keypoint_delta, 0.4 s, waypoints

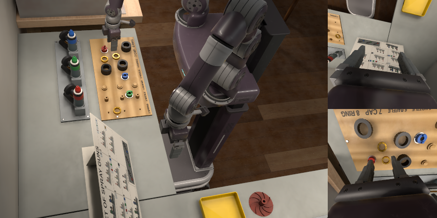R -68 1221 1174, 0 100 -1, 35 0 -94, 50. L 165 957 527, 0 100 0, 23 -1 -97, 94. Base. Camera 1315, 12 82 56, 99 -15 0

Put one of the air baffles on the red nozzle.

R521559502498499499504500502 L500500500500500500500500500 B500500500
